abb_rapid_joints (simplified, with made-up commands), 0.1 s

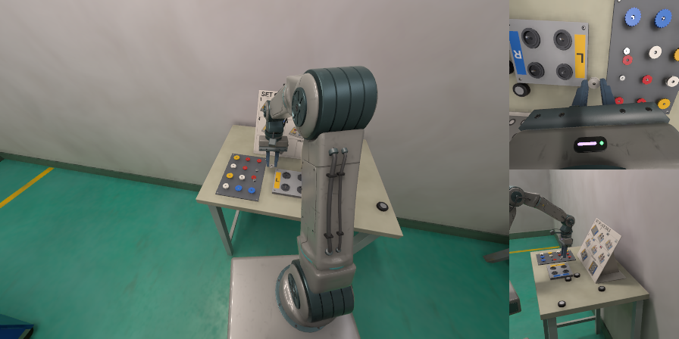R joints -8 23 -2 103 2 65 10, 505 53 60, -19 0 -98, 9 100 -2, 22. Torso joints 422. Base. Camera 3 147 582, 67 -3 -74, -4 -100 0
MoveAbsJ [-7.8,23.3,-2.0,103.0,2.2,64.6,10.3], v10, fine, tool0;
g_MoveTo 21.9;
Set_torso [421.9];
Set_base [0.0,0.0,0.0];

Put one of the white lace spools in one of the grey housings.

MoveAbsJ [-5.1,16.5,-4.6,113.0,1.6,53.9,10.8], v400, fine, tool0;
g_MoveTo 18.2;
